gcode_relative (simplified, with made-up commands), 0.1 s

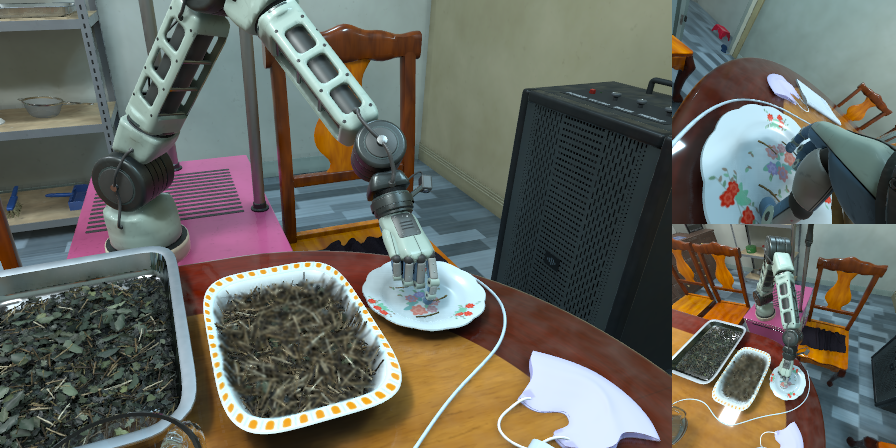R 821 346 17, 8 2 -100, 100 4 8, 41, tips 13 3 98, 12 76 99, 5 37 62, -8 34 55, -18 33 50. Camera 1377 40 451, -84 27 -46, 31 95 0

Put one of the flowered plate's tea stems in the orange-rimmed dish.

G91 G1 X0.0 Y0.0 Z0.0 A0.0 B0.0 C0.0 S41.3
